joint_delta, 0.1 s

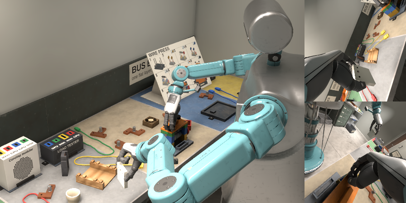R joints 40 62 -49 97 99 -64 -63, 406 -290 129, 0 -1 -100, 15 99 -1, 22, tips 15 29 124, 24 65 125, 6 66 125. L joints 63 56 -86 128 13 -53 44, 458 151 192, 43 9 -90, -68 69 -26, 37, tips 15 -11 125, 15 -82 125, 6 -45 63. Torso joints 432. Base. Camera 32 1207 1002, 26 -86 -44, -95 -30 1

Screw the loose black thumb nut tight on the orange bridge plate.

R459570479607379675804485t503518494i499490497m500492497 L500499500499501499500485t501482498i501518498m500500500
